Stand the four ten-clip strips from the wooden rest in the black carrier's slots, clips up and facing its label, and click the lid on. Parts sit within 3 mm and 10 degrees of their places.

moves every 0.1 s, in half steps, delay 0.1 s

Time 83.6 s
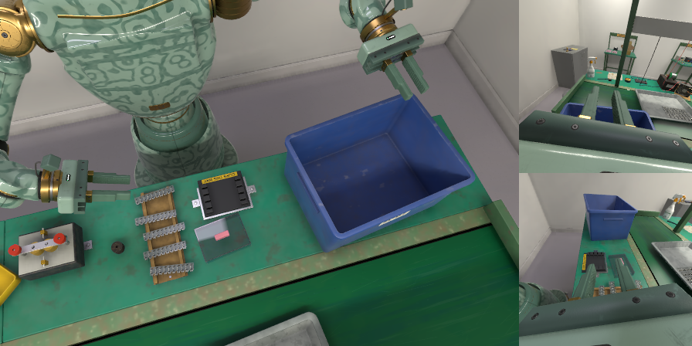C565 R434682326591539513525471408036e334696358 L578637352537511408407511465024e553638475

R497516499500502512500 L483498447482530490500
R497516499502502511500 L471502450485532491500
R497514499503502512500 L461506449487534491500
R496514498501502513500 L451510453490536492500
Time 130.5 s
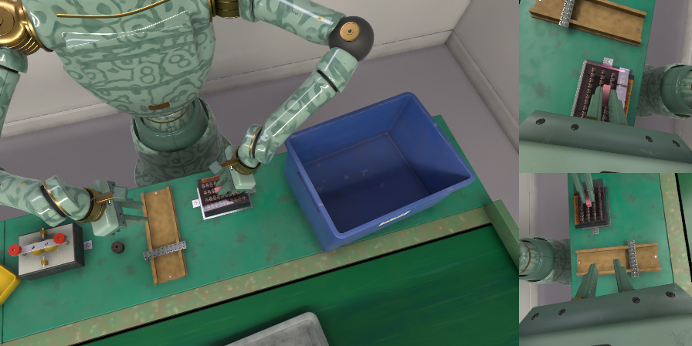C565 R436704320546587519539500408029e347676336 L478723342451586486473501596012e552640393

hold
hold
hold
L498512501
L497516502
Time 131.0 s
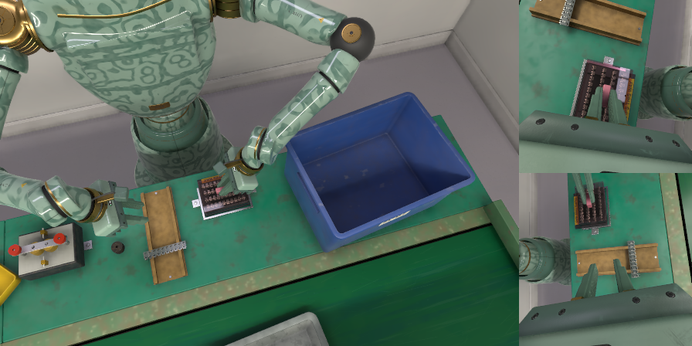C565 R436704320546587519539500408029e347676336 L478724342449585485473501596012e552641393

L496522500
L493528500
L493532500
L493534500
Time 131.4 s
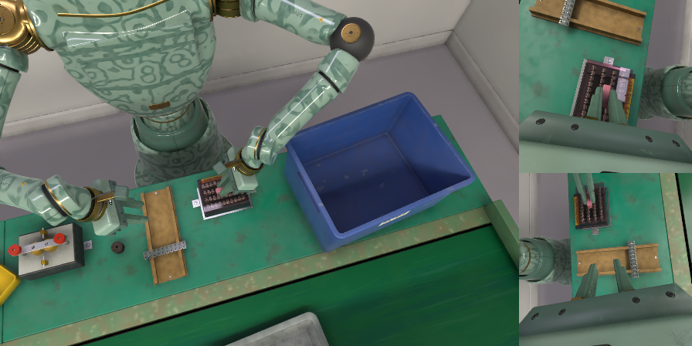C565 R436703320546587519540499408029e347676336 L478724342450585485473501596012e552641393

hold
L494532502
L497520502
L499508503
L499506503
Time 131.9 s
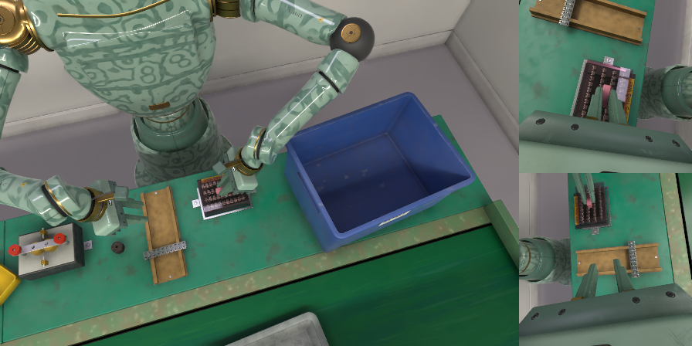C565 R436704320546587519539500408029e347677336 L478724342450585485473501596012e552641393

hold
hold
hold
L498496501
L499488503
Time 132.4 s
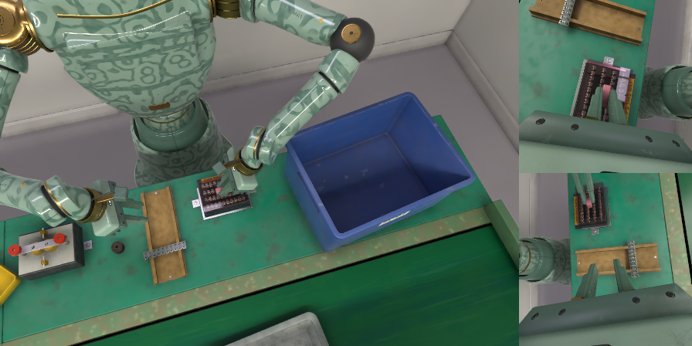C565 R436703320546587519539500408029e347676336 L478724342450585485473501596012e552640393

hold
L500496500
hold
hold
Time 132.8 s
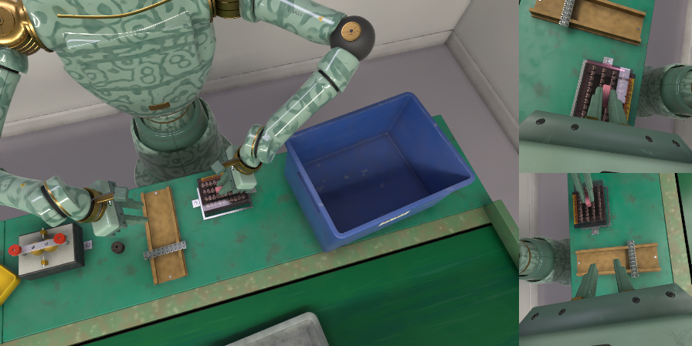C565 R436703320546587519539500408029e347676336 L478722342451586486473500596012e552639393

hold
L501504502
L501510502
hold
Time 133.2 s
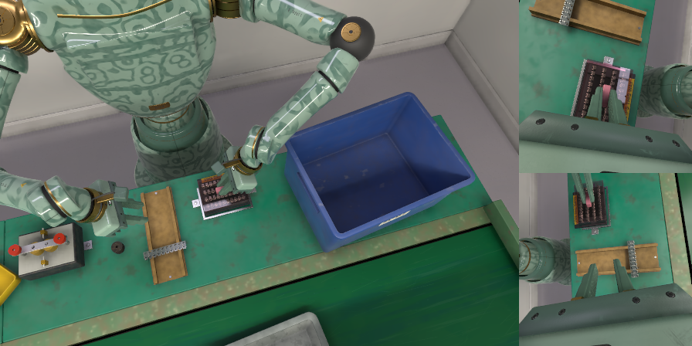C565 R436703320546587519539500408029e347676336 L478723342451586486473501596012e552640393

L498502501500500500517
hold
hold
L500500500
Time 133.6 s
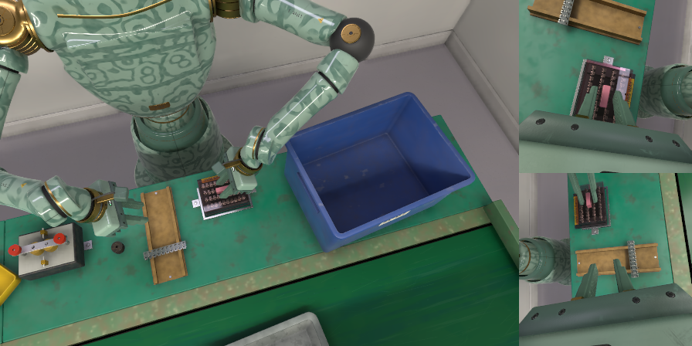C565 R436704320546587519539500408029e347676336 L478724342451586486473500596029e552640393

L500498500
L501484502
L500466504
L500440512
L499420522
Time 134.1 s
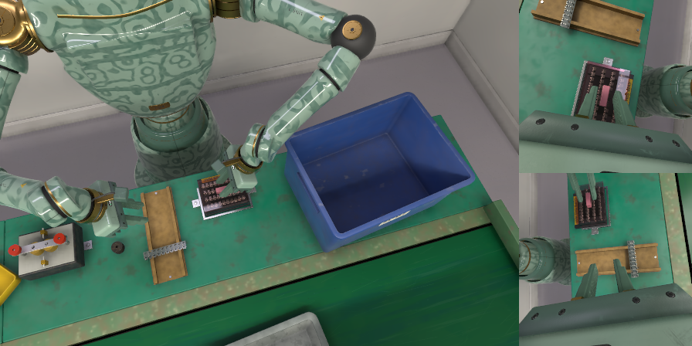C565 R436704320546587519539500408029e347676336 L478719343451586486473500596029e553637395

L501408528e516450540
L500408531
L500428526
L500450519
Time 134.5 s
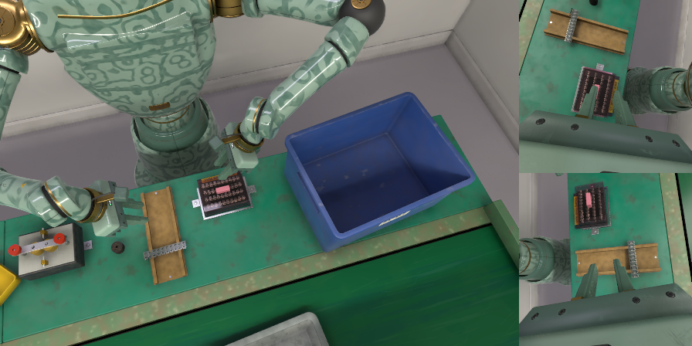C565 R436704320546587520539500408029e347677336 L479699348451586485473501596029e556628404

L499476510
hold
hold
hold
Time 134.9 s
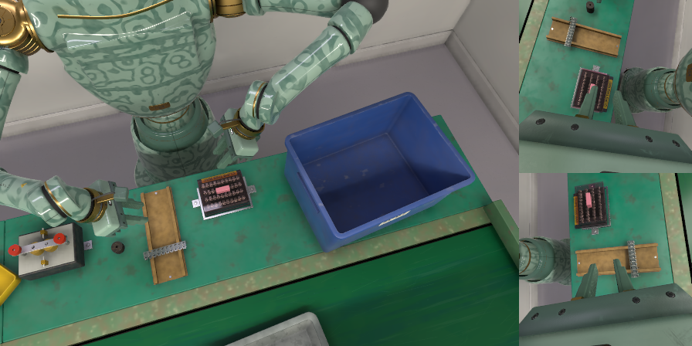C565 R436704320546587519539500408029e347677336 L479695350451586486473501596029e556627405

hold
hold
hold
hold
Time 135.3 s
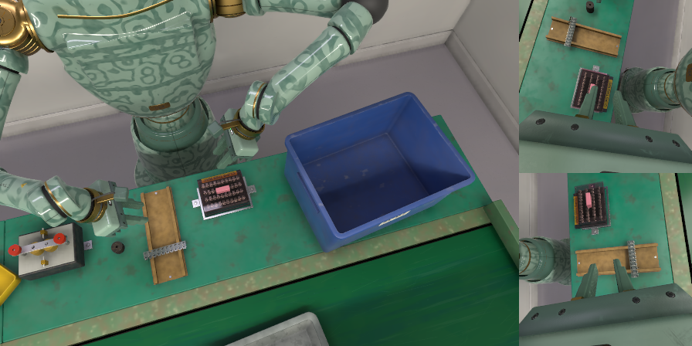C565 R436704320546587519539500408029e347677336 L479695350451586486473500596029e556627405

hold
hold
hold
hold
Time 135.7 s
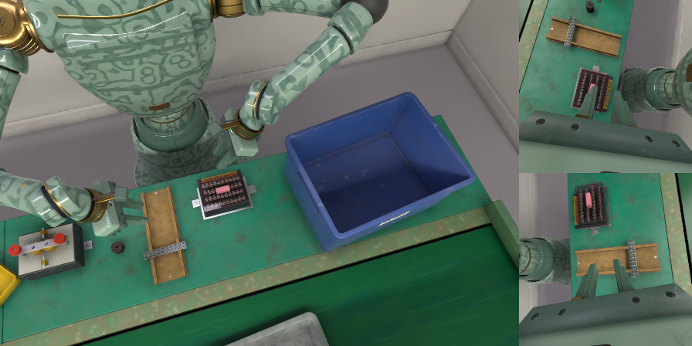C565 R436704320546587519539500408029e347677336 L479695350451586486473500596029e556627405

done
